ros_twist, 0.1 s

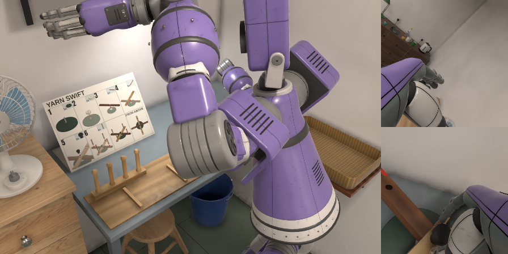R 396 -576 96, 0 0 -100, -64 -77 0, 41, tips 16 18 124, 23 75 125, 6 75 125, -10 40 66. L 334 359 785, 98 -7 -20, -6 -100 6, 96, tips 15 12 123, 21 -106 124, 4 -106 125, -13 -107 122. Base. Camera -284 824 1014, 47 -67 -57, -82 -58 0

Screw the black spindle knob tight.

right_twist: {linear: {x: 0.003, y: 0.002, z: 0.003}, angular: {x: 0.00, y: 0.00, z: 0.13}}
right_gripper: {position: 0.041}
right_thumb: {thumb_x: 0.000, thumb_y: 0.000, thumb_z: 0.000}
right_index: {index_x: 0.000, index_y: 0.000, index_z: 0.000}
right_middle: {middle_x: 0.000, middle_y: 0.000, middle_z: 0.000}
right_ring: {ring_x: 0.000, ring_y: 0.000, ring_z: 0.000}
left_twist: {linear: {x: 0.000, y: 0.000, z: 0.000}, angular: {x: 0.00, y: 0.00, z: 0.00}}
left_gripper: {position: 0.096}
left_thumb: {thumb_x: 0.000, thumb_y: 0.000, thumb_z: 0.000}
left_index: {index_x: 0.000, index_y: 0.000, index_z: 0.000}
left_middle: {middle_x: 0.000, middle_y: 0.000, middle_z: 0.000}
left_ring: {ring_x: 0.000, ring_y: 0.000, ring_z: 0.000}
cmd_vel: {linear: {x: 0.000, y: 0.000}, angular: {z: 0.00}}
